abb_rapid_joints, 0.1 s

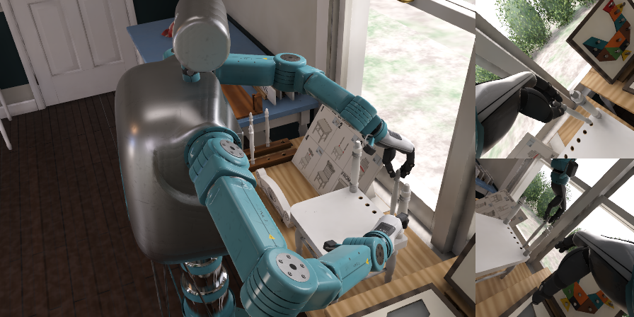R joints 58 91 -85 123 46 -2 26, 416 -300 362, 34 25 -91, 73 54 42, 96, tips 15 -12 123, 21 106 124, 4 106 125. L joints 85 -4 -88 74 42 -78 76, 540 -106 399, 5 -2 -100, -99 12 -5, 6, tips 15 -38 124, 24 -61 125, 7 -56 125. Torso joints 380. Base. Camera -70 -994 1216, 16 79 -59, 97 -25 -7
T_ROB_R: MoveAbsJ [57.8,90.6,-85.2,123.2,46.0,-1.8,25.8], vmax, fine, tool0;
T_ROB_R: g_MoveTo 96.0;
T_ROB_R: Set_thumb [15.0,-12.0,123.1];
T_ROB_R: Set_index [21.2,105.6,124.2];
T_ROB_R: Set_middle [4.1,106.3,125.3];
T_ROB_L: MoveAbsJ [85.1,-4.1,-88.0,74.0,42.2,-77.5,75.8], vmax, fine, tool0;
T_ROB_L: g_MoveTo 5.9;
T_ROB_L: Set_thumb [14.7,-37.6,123.9];
T_ROB_L: Set_index [24.0,-60.6,125.1];
T_ROB_L: Set_middle [6.6,-56.3,125.1];
Set_torso [380.3];
Set_base [0.0,0.0,0.0];

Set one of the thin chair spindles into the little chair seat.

T_ROB_L: MoveAbsJ [84.6,-4.1,-88.3,73.9,41.7,-77.2,76.1], vmax, fine, tool0;
T_ROB_L: g_MoveTo 0.0;
T_ROB_L: Set_thumb [16.3,-53.0,118.5];
T_ROB_L: Set_index [21.7,-49.0,121.0];
T_ROB_L: Set_middle [6.0,-51.4,122.8];
Set_base [-0.1,0.1,0.0];
